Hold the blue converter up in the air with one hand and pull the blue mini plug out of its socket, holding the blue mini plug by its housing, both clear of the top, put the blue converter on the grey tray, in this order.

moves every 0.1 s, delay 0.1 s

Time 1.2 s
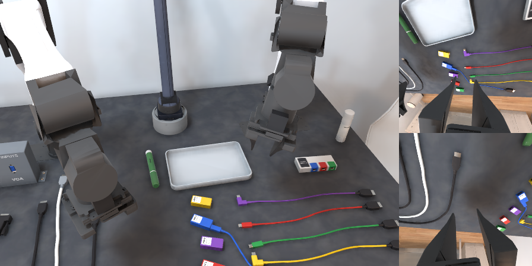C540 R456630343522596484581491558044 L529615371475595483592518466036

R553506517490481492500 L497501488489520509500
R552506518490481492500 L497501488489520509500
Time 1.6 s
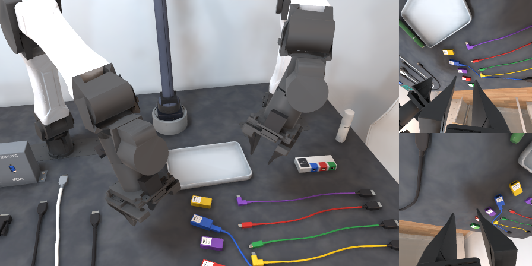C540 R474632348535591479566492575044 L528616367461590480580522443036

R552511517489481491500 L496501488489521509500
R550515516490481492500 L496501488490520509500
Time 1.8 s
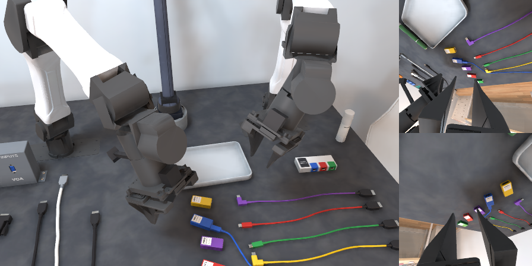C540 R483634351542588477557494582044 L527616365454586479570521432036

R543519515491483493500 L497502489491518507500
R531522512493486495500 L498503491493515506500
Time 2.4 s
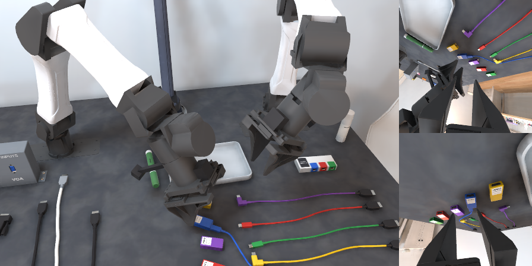C540 R498640355554581478538500593044 L526617361442579482551518416036

R501504502500499500496 L500501497499501501500
R503512507501500497500 L500501496498504502500
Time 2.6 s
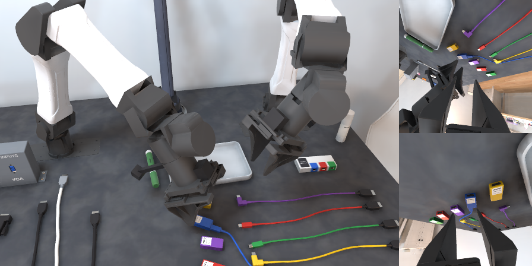C540 R498640355555581477538500592044 L526617361442579482551518416036

R504520511503501495500 L499501495497507503500
R503524511503501494500 L498500494495509504500
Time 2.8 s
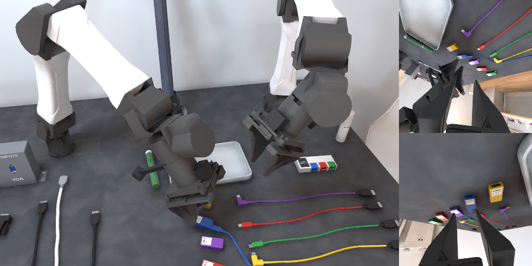C540 R499642356556580478538499592040 L526617361441579483549518415036

R502521507503501494500 L497500493495510505500
R502514503
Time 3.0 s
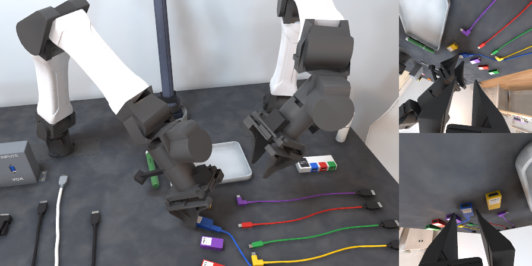C540 R499646358558578479539496592040 L526617360438577484544517412036

L499500496498504502500
hold
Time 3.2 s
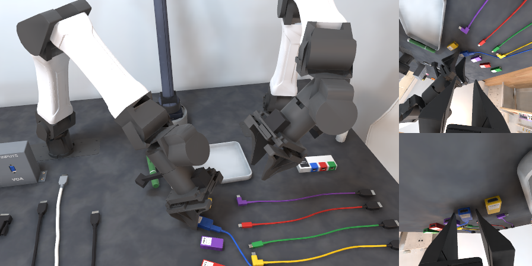C540 R499648358560577479539494592040 L525617359436575485540516410036

R500503501501501500460 L500499499
hold
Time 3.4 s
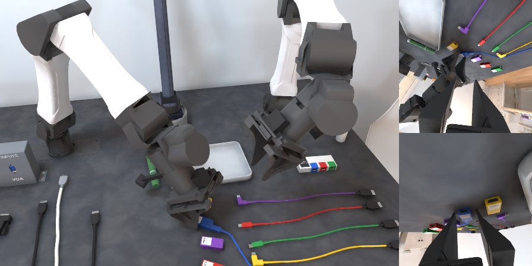C540 R499648359560577479539494592040 L525617359436575485539515409036

hold
hold
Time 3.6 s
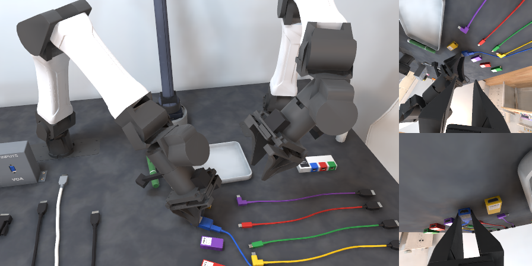C540 R499648359560577479540494592021 L525617359436575485539515409036

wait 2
R501495501500496498500 L498498497499503502500
R503485500500492495500 L497497494497506503500
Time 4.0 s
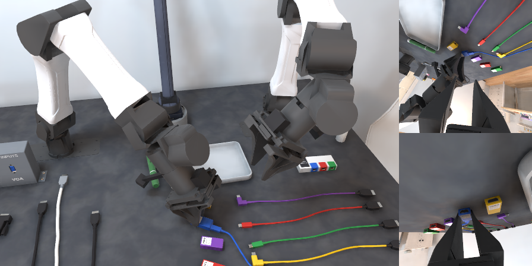C540 R499648358560577479540494592021 L525617359436575485539515409036

R507471499499486492500 L495497489495510505500
R511458497498483490500 L493497487493513506500
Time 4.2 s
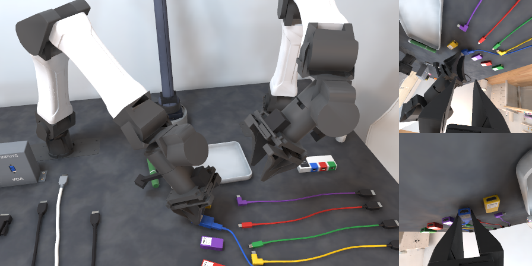C540 R499646359563576483534493594021 L525617358434574486535514407036

R516449495497480487500 L490499486493515507500
R519447494497480487500 L489502487492516507500
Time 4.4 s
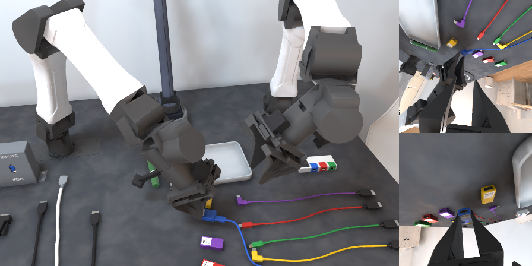C540 R501640358568572489524492597021 L523616356430571489527511404036

R517455494497482488500 L488507489492517507500
R515465494497486491500 L489510492492516507500
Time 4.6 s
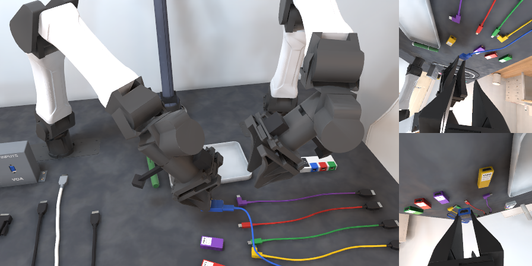C540 R504632357574567496512492599021 L521617354426567492517508402036

R510479496498491494500 L491511495493513506500
L492508497495511505500
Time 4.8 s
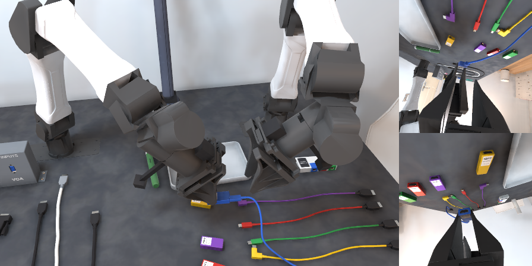C540 R506626357578563501504494600021 L520619352423564497508504400036

L496505499
L498504500499503502500
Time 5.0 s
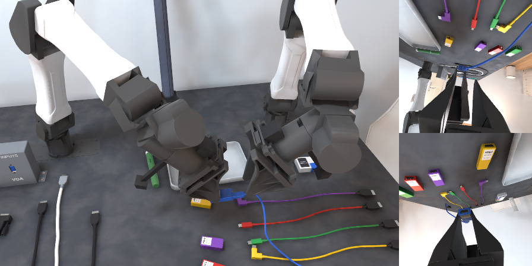C540 R507625356579561502502494600021 L518620352422562499502501400036

hold
hold
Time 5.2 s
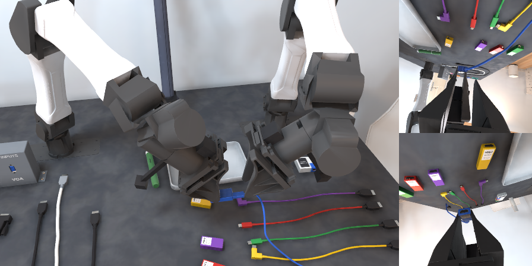C540 R507625356579561502502494600021 L518620352421562499500500400036

L494508502501502500492
L491515503501503501500
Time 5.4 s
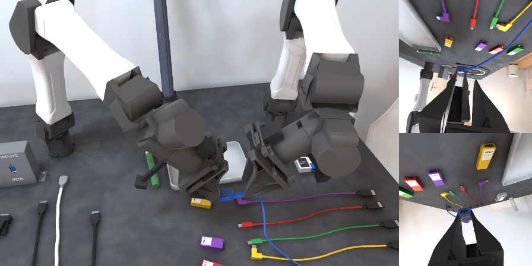C540 R507625356579561502502494600021 L518620352421562500500500400036

L490518503
L491518502501502502500
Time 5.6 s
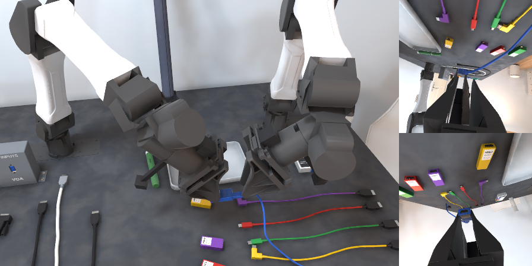C540 R507625356579561502502494600021 L517623352421561501499500400028

L493515501501502501500
L495512501502502501500
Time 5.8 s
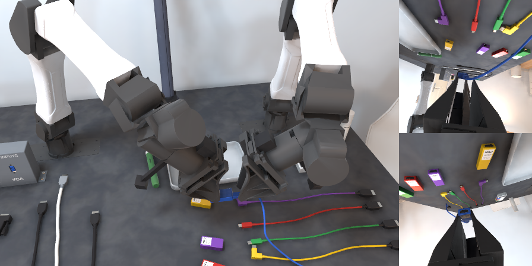C540 R507625356579561502502494600021 L515625353421561502497500400028

L497508501
hold
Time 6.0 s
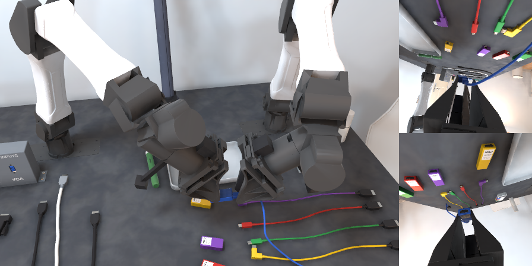C540 R507625356579561502502494600021 L515627353421561503497501400028

hold
L498502501500500501472
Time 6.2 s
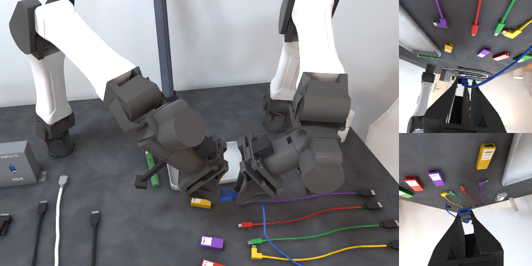C540 R507625356579561502502494600021 L515627353421561504496501400028

hold
hold
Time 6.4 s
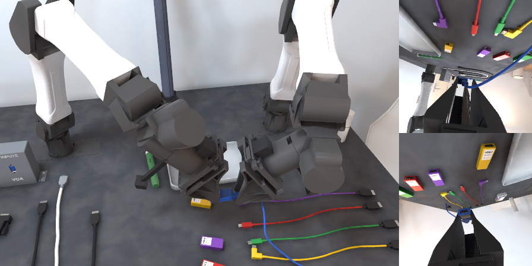C540 R507625356579561502502494600021 L515628353420560503497501400028

hold
hold
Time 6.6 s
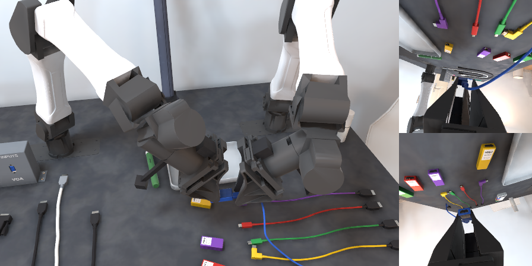C540 R507625356579561502502494600021 L515628353420560504497501400028

hold
hold
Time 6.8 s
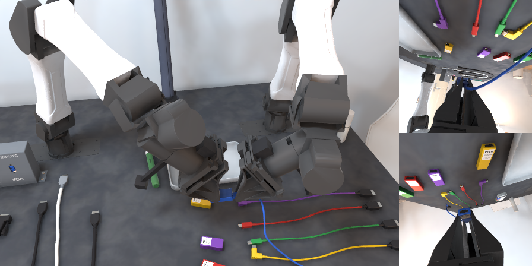C540 R507625356579561502502494600021 L515628353420560504497501400010

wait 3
R492504500502501503500 L502499499500500498500
R484509501504502507500 L505498498500499497500
R475514503506504511500 L508497498500498495500
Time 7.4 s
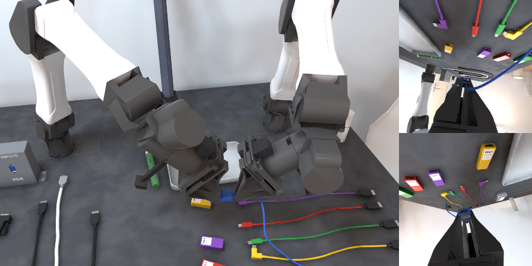C540 R507625356579562502502494600021 L515628353421561503497502400010

R466519505508505514500 L512497497499497493500
R459524506510506518500 L516498496499496491500
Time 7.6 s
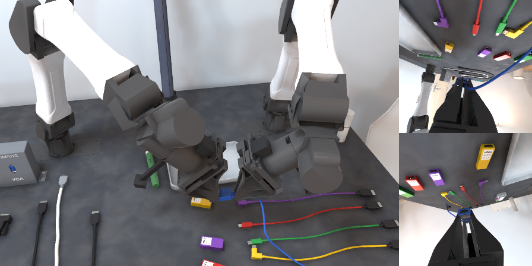C540 R506624356578562502502494600021 L515627353421561504497502400010

R453528508511507520500 L521498495499495490500
R448530509512508522500 L524499495499495489500
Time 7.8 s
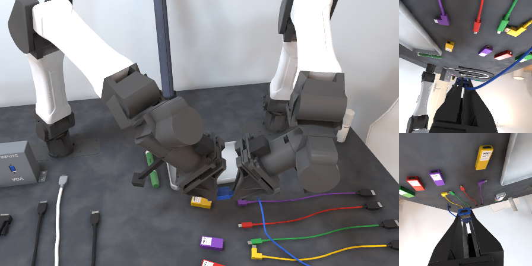C540 R505624356577563502502493600021 L514627353421561504497502400010

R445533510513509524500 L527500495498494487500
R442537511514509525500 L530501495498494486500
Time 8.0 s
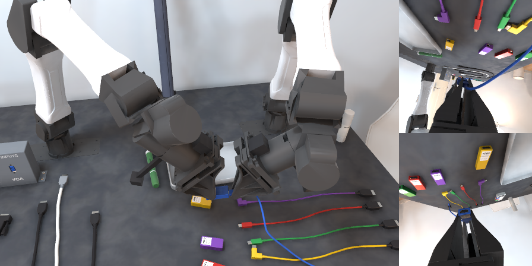C540 R504623356577564502503493600021 L514626353421561503497502400010

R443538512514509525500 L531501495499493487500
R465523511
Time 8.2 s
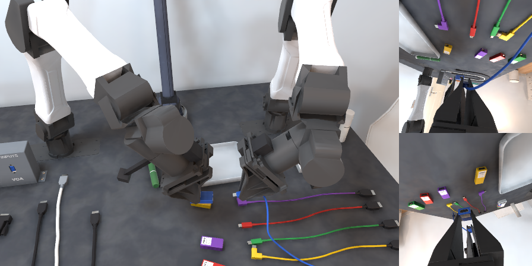C540 R494630357568573504510486599021 L519627351426567500502501400010

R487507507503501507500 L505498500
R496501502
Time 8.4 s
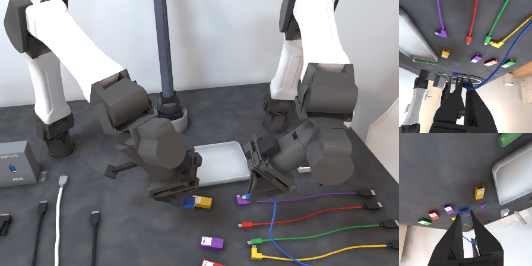C540 R489633359562578506513483598021 L521627351428570499504502400010

hold
R500499502 L501499500
